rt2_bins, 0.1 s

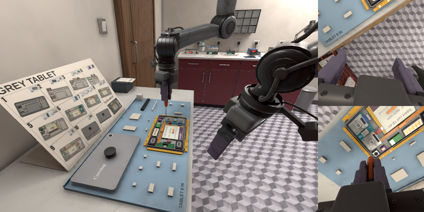R 271 -86 122, 0 0 -100, 59 81 0, 15. L 109 214 138, 18 -21 -96, -77 -64 0, 94. Base. Camera 254 511 395, 7 -88 -47, -100 -8 -1

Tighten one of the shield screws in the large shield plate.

0 128 128 127 128 128 127 221 128 128 128 128 128 128 1 128 128 128
